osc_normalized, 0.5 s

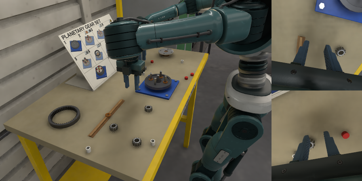R 527 -172 45, 1 0 -100, -14 -99 0, 33. L 424 157 82, 0 0 -100, -100 0 0, 36. Base. Camera 58 828 563, 39 -74 -55, -90 -44 -4

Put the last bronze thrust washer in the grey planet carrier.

[0.000, 0.000, 0.000, 0.000, 0.000, 0.000, 0.41, 0.212, 0.616, -0.135, 0.000, 0.000, 0.000, 0.35, 0.000, 0.000, 0.000]
